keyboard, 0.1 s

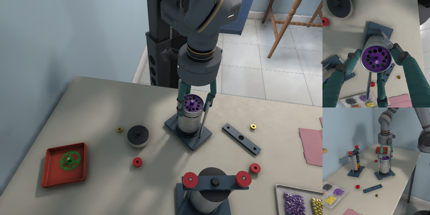R 83 501 373, 0 100 0, -20 0 98, 74. Base. Camera 657, -2 81 59, 100 2 0

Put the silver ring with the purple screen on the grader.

> f2 x10
